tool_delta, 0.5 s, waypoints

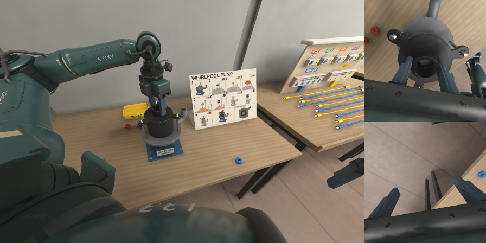R 414 300 93, 0 100 0, -88 0 48, 110. L -93 272 383, -1 100 0, 72 1 -69, 49. Base. Head 29 41. Camera 505, 0 66 75, 100 0 0

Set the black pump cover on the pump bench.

R500500500 L496493384500500500493 B500500500
